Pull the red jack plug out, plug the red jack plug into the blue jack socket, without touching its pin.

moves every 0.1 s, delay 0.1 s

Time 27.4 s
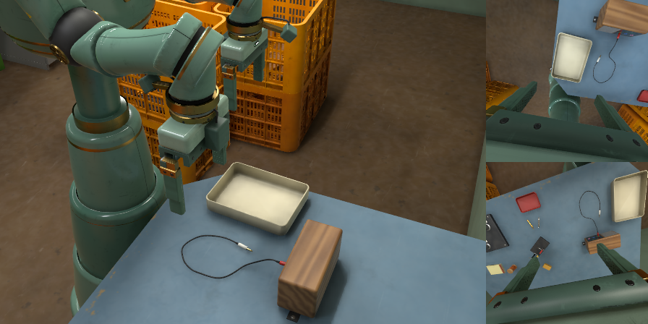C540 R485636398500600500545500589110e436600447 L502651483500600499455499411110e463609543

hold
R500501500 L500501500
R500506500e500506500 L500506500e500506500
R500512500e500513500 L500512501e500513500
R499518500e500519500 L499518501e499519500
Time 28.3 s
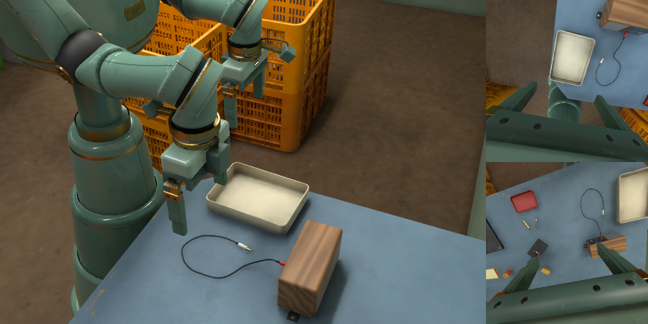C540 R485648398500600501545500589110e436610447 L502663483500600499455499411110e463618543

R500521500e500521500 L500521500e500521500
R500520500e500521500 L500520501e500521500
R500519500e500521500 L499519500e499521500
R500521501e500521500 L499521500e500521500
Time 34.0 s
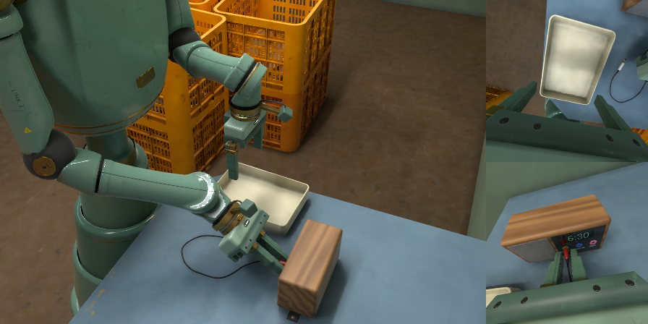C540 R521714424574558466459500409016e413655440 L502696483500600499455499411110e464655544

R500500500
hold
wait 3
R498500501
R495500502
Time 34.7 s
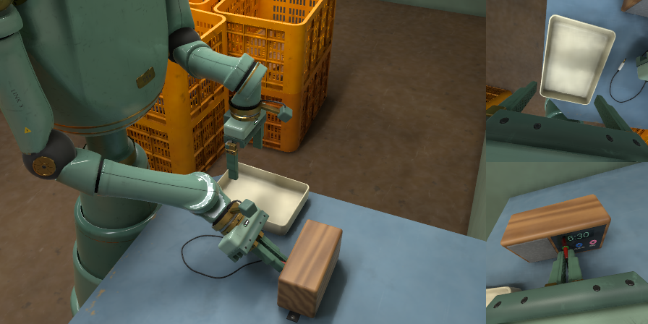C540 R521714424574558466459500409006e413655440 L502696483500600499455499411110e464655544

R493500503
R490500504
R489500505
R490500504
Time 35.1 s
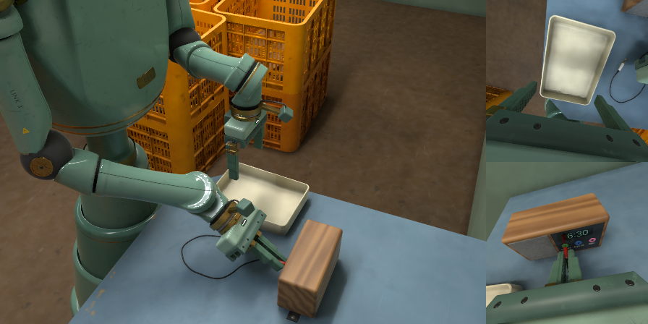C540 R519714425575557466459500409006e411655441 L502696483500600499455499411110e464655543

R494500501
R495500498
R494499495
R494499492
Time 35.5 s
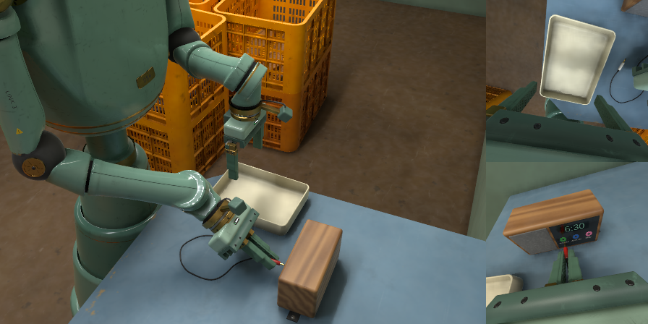C540 R515715426574558466459500409006e407656441 L502696483500600499455499411110e464655544

R495499490
R497500490
R498500493
R499499495
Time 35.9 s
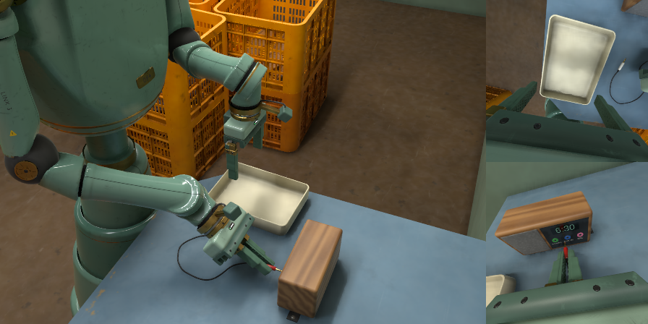C540 R513715422574558466459500409006e405655438 L502696483500600499455499411110e464655544

R499499497
hold
hold
hold
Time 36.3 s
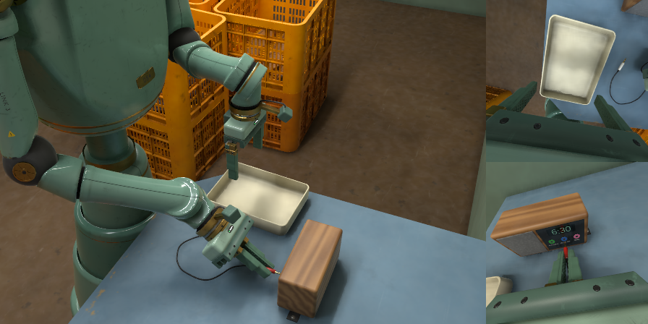C540 R513714421574558466459500409006e405655437 L502696483500600499455499411110e464655544

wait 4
R502499499
R504499498
R505499498
R504500498
R504500498
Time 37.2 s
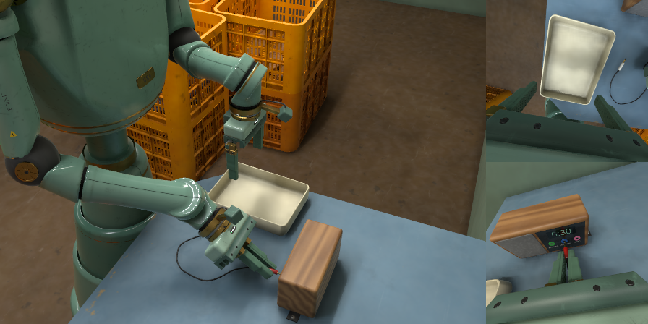C540 R514714420574558466459500409006e406655437 L502696483500600499455499411110e464655544

R505499498
R506499497
R506499497
R507499497
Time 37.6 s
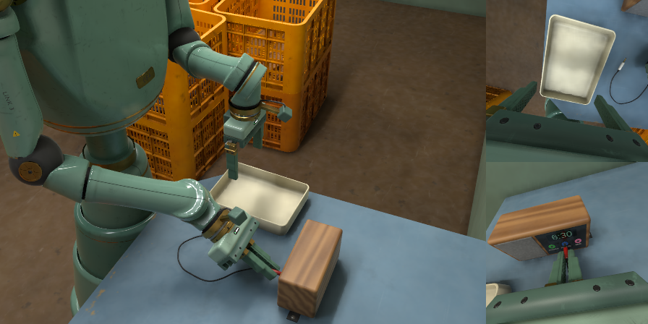C540 R516714419574558466459500409006e408655436 L502696483500600499455499411110e464655544

R507499497
R508499496
R509499496
R510499495
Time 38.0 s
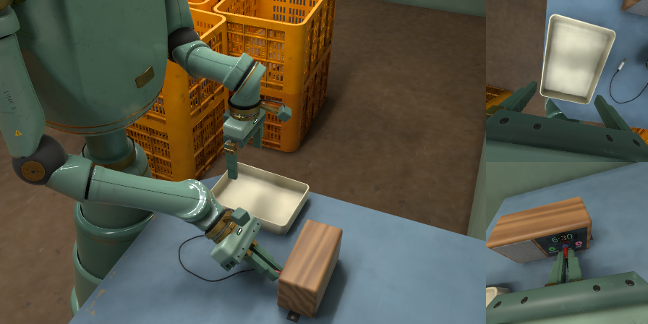C540 R517714419574558466459500409006e410654436 L502696483500600499455499411110e464655544

R501500500500500500500
hold
hold
hold
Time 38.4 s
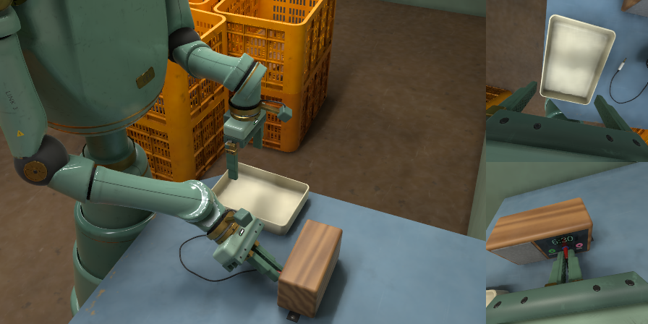C540 R518714418574558466459500409006e410654436 L502696483500600499455499411110e464655543

hold
hold
R500500500
hold
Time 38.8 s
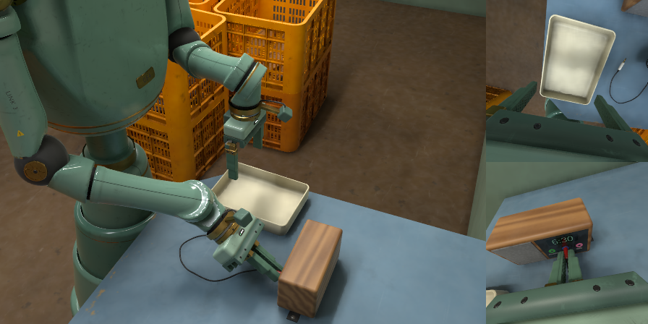C540 R518714418574558466459500409006e411654436 L502696483500600499455499411110e464655543

hold
hold
hold
R500500500500500500517
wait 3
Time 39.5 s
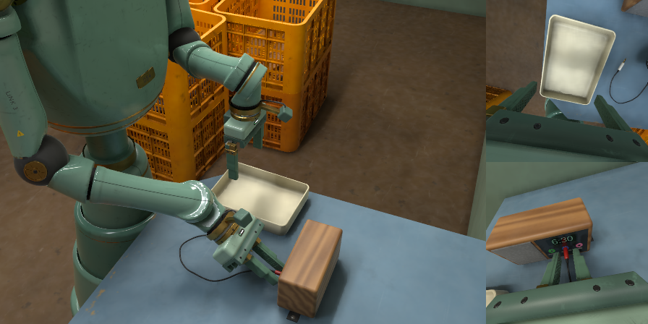C540 R518715418574558467459500409023e411654436 L502696483500600499455499411110e464655544

R499497501500500500521
R496492502
R490483504500500499500
R484474507
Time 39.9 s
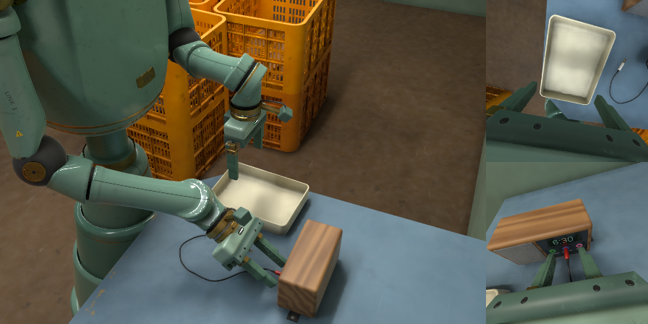C540 R518713419574558467459500409044e409654435 L502696483500600499455499411110e464655544

R479467510
R476462511
R478465510
R483472508
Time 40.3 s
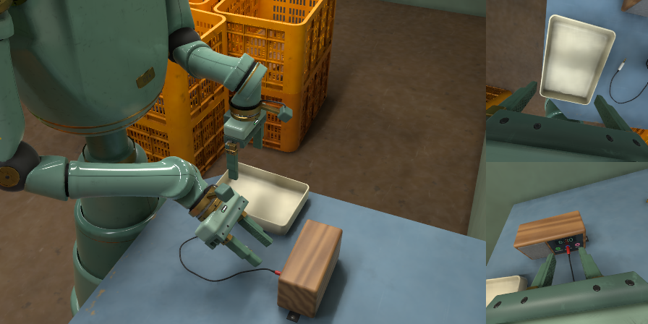C540 R509700422575558467459500409044e397655432 L502696483500600499455499411110e464655543

R489482505
hold
hold
R500500500
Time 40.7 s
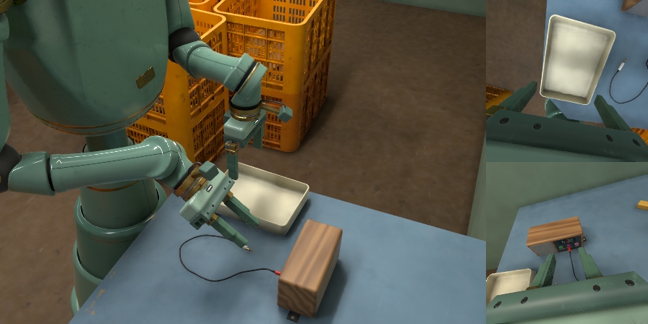C540 R504692425575558467459500409044e392654430 L502696483500600499455499411110e464655543

hold
hold
hold
hold
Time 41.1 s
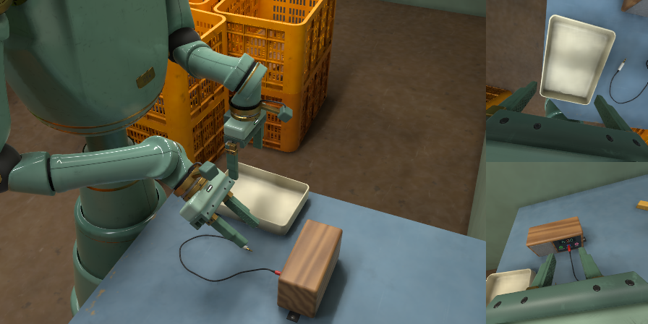C540 R504692425575558467459500409044e392654431 L502696483500600499455499411110e464655544

hold
hold
hold
hold
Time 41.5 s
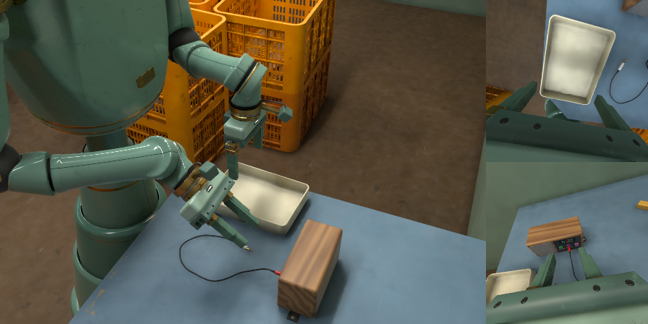C540 R504692425575558467459500409044e392654431 L502696483500600499455499411110e464655544

done
